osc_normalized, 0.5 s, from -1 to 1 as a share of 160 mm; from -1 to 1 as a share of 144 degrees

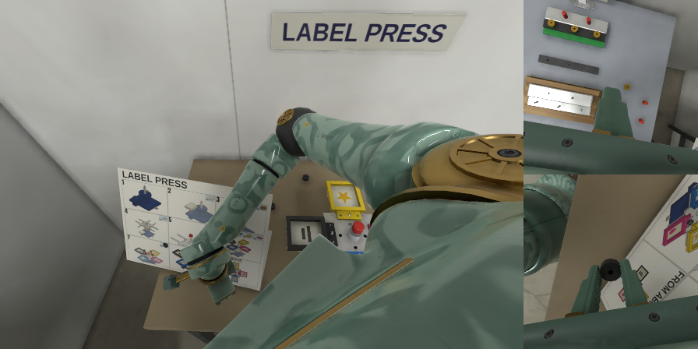R 283 -96 91, 2 0 -100, 98 -17 2, 25. L 301 519 423, 30 30 -90, 71 -70 1, 0. Base. Head -43 49. Camera 79 -53 729, 48 -45 -76, -68 -73 0

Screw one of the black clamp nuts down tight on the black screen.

[-0.428, -0.743, 0.277, 0.001, -0.001, 0.162, 1.00, 0.000, 0.000, 0.000, 0.000, 0.000, 0.000, 0.99, 0.000, 0.000, 0.000, 0.000, 0.000]
